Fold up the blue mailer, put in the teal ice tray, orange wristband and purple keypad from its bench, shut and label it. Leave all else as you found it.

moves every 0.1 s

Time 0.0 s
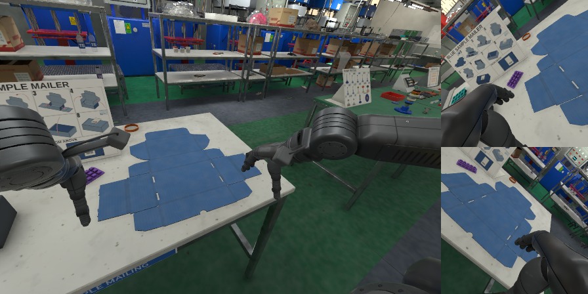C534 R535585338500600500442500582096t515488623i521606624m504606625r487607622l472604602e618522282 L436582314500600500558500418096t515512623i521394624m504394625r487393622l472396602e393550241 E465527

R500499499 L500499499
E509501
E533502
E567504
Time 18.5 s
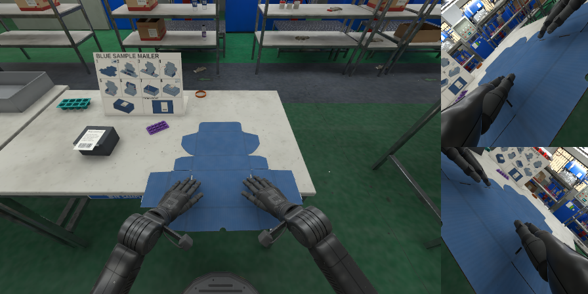C547 R537652320492598517457481588027t556604574i527643597m505651605r482645597l460622587e593627227 L472653317504598521465521409028t555396575i527356597m505349605r483357600l460379588e429632218 E500546

R551496523496482499500 L526504506512501515500r500501500e507503506
R553495524496481499500l500501498e555458531 L527504506512501516500m500500499r500497496e504503509
R552494524496481499500m499500500e543459528 L525505506512501515500m500501500e505503512
R550494523495482499500m500499500e530465527 L524505506513501515500m500501500e505503515
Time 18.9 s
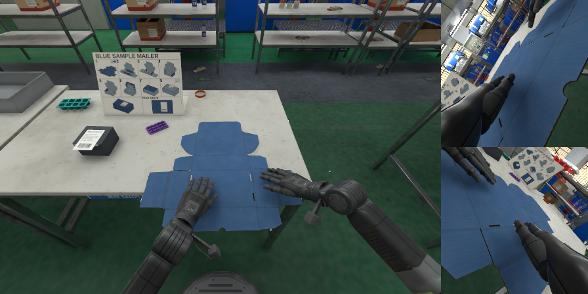C547 R557650328491599509434487574027t556604574i527643597m505651605r482645597l461622587e615610240 L481654320483591538458528413028t555396575i527356597m504350607r483358602l460379587e431633221 E500546

R550495523495482499500e519474527 L524505506513501515500m500496495e505503518
R548496525496481499500m500500499 L522505506512501514500e504503520
R537497532497481499500m500505494 L513507503507500508500e500501516
R524498540497481499500m500506493 L504510500503500503500r500501500e495499509
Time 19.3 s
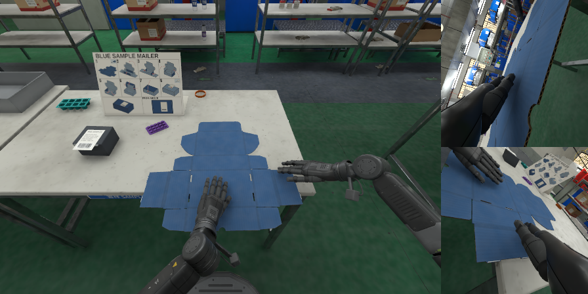C547 R577649339491600501417492555026t556604574i527643597m504648609r482645597l461621588e619602253 L490656322468579551452533419028t555396575i527356597m504350606r483358601l460379587e432634229 E500546

R510500547497482499500 L499511499m500501500r499497496
R502503549497483499500 L498511499m500497496
R492509537499487499500 L498509499t502501501
R484516521501492499500m500499500
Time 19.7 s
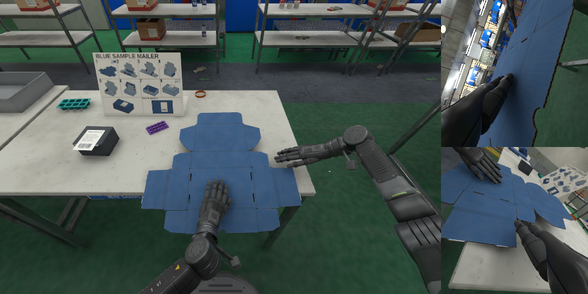C547 R579650357492600495406494533027t556604574i527643597m505650606r482645597l461621588e606600278 L490660321468579553452534419026t553395573i527356596m504351607r482358601l460379587e431634229 E500546

R481515507500497499500m500503496 Lt503502502i500499499r500497496
R481506502499500500500 L498502499498500501500
R482500501499502500500 L499502498494499497500i501500499
R482499500499502500500m500504495 L501502496490497493500t504503502i501501501l500497496
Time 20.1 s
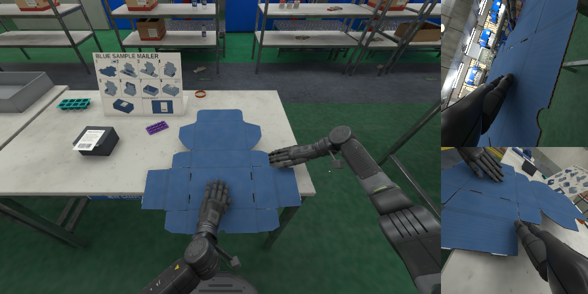C547 R571654359492600494405494531027t556604574i527643597m505650606r482645597l461621588e601602282 L491660321470581550453533418027t553394573i526355595m504350606r483358601l460378587e431634229 E500546

R487499500499501500500 L503502495487497491500t504503502i501500500m500497495
Ri501501499m500499500 L504502495486497490500t505503502i500502502m501497495e502501509
Rm500503496 L504502495486497489500m502497495l499499498e496500515
L503502495486497489500t505503501i501503503m502497495e497500514
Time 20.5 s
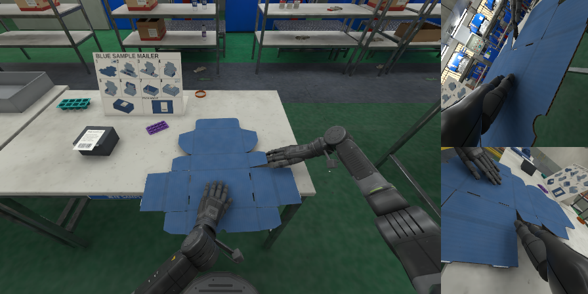C547 R568654359492599493405494532026t556604574i526643597m505649607r482645597l461621588e601603282 L493660319480591537461527412029t555396575i526355595m503348604r483358601l461378586e431634232 E500546

Ri501501499m500505494 L503502494485497490500t504502501m502498495e501500509
L503503494485497490500i501503503m503498496l500497497e500500511
Rm500503496 L503503494485498490500t502501500m503501499e495499515
R498498500i501501498m500499500 L502504495485498490500t498498499m503503501r500498497l500498498e495499514
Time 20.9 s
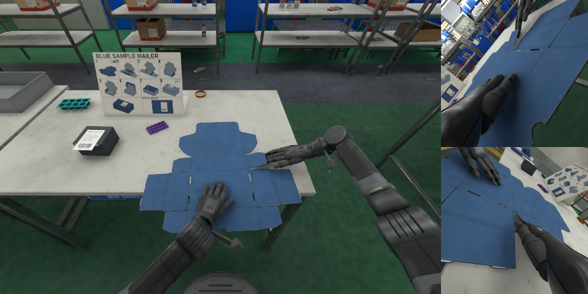C547 R568654359492599493405494532028t556604574i527643597m505651605r482645597l461621587e601603282 L495660316496598518469516406034t559398576i526354593m504343597r482355598l460377585e430634236 E500546

R493490500498499501500 L502505496487499493500t497498499i501505506m503503503l500500499e499499509
R487481499497498501500m500504495 Lt497498499i501506507r501503503e501500505
R481476501498497500500i501501499 L499508497t500500499m502504506r501501500l500499499
R478478503499496500500 Li501504505r501504503l499499498
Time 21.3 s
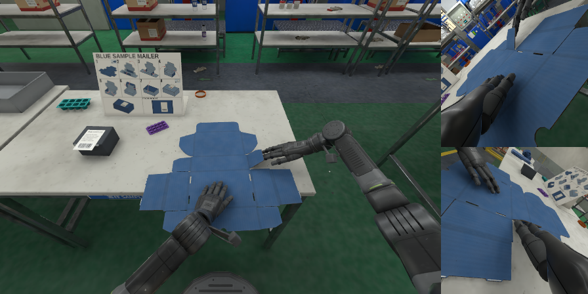C547 R564648359492599491405495530027t556604574i527643597m505650606r482645597l461621587e600602284 L496659316503599513472513405032t556396574i527355595m505343596r482354596l460378586e429634237 E500546

R474484504500495500500 Lt499500500i501505505m502505507r501502500
R471490505501494500500m500499500l499503497 Li501505506r501504503
R470499505503494500500 Lm502506508r501503501l501500500
R470506505504495500500m500504495 Lm502508510r501504503l500500501
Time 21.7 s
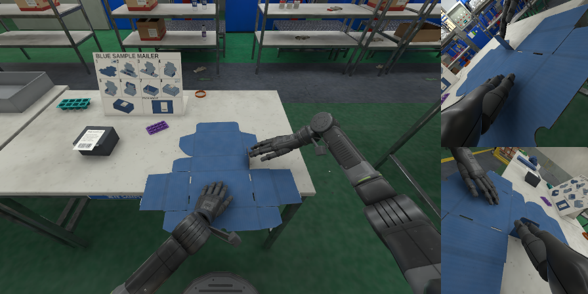C547 R553644360492599492403494522026t556604574i527644596m504648609r482645597l460623585e595601288 L496659316503599513472513405033t555396574i527355594m505342596r482354594l460377585e429634237 E500546

R474514503504496499500i499500501m500507492 Li501506508r501506505
R478519503504497499500m500507491l500499501 Li501507508r501503503
R484521502504498499500m500505492l500499501 Li501506507m501509510r501502503l500499499
R489520501m500504494 Lm501509511r501502503
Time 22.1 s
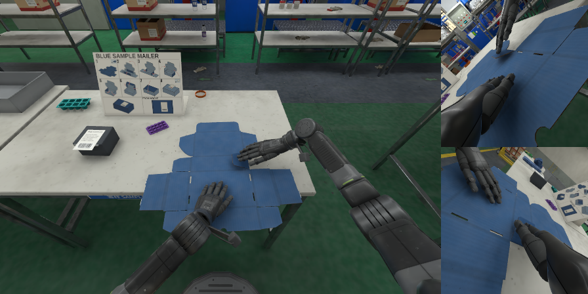C547 R544651362494600497402494518028t556604574i527644597m504652604r482645597l460623585e590604288 L496659316504599513472513405032t555396574i527355595m505343597r483355595l460377585e429634237 E500546

R495513501m500503494 Lr500502504
Rm500503494 Lm501510512
R508490500498501500500m500499499
R518475498496502500500m500499499 Li501506506r501502502
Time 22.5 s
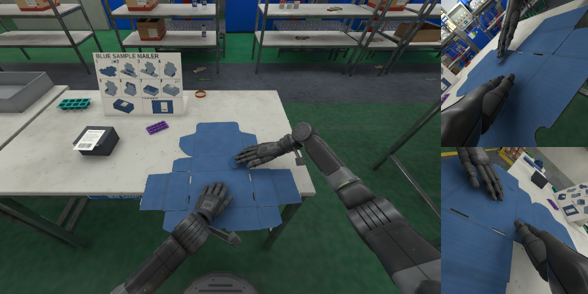C547 R543653362493600497402494518029t556604574i527644597m504653602r482645597l460623585e590605288 L496659316503599513472514405032t555396574i527355596m504343598r482354596l460376584e429634237 E500546

R530470496495504500500m500503493 Lr501502503
R538477492494506500500m500502495 Li501507507m501511512
R543486485495508501500m500501498 Li501508508m501512513r500502503
R545492478497509501500m500499503 Lr500503504
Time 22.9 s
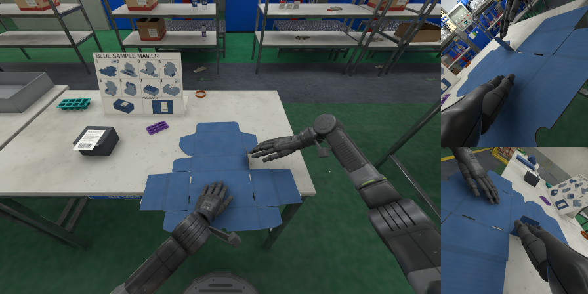C547 R558643358492599491404494526029t556604574i527644597m504654599r482645597l460623585e600602284 L496659316504599513472514405031t555396574i527356596m504344599r483355597l460376584e429634237 E500546

R532497482498506500500m500498503 Lm501513514r500503504
R513499492m500499502
Lm502513513r501502502
Li501507507m502514514
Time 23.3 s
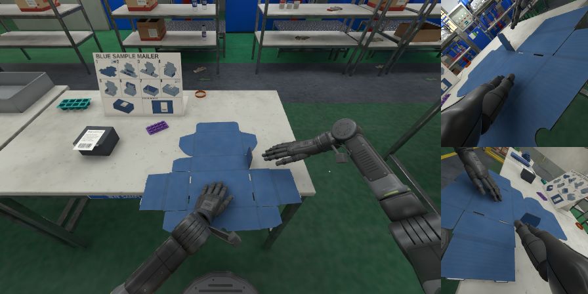C547 R566642353491599490405494532029t556604574i527644597m504654602r482645597l460623585e605602278 L496658316504599514472514405030t555396574i527357597m504345600r482355598l460376584e429634237 E500546

hold
Lm501515514r500503502
hold
R498501502 Lm502515515
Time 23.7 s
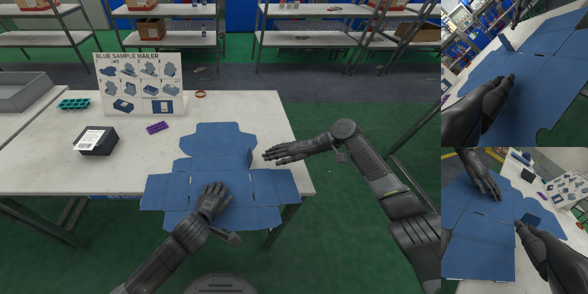C547 R566642353491599490405495531029t556604574i527644597m504654602r482645597l460623585e605602278 L496658316504599514472514405030t555396574i527358598m504345600r482356598l460376584e429634237 E500546

Li500506507m502515515r501503504
Lm502516515r501503503
Li500505506r501503504
Lm502516515
Lm502516515
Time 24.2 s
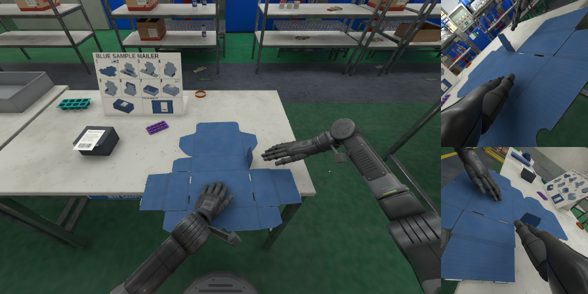C547 R566642353491599490405495531029t556604574i527644597m504654602r482645597l460623585e605602278 L496658316504599514471514405029t555396574i527358599m504346601r482356599l460376584e429634237 E500546

Re496504499 Li500505505r500501502
Re491510499 Lr500501501
Re487513499 Li500505504m502517516
Re489510500 Lr501501501
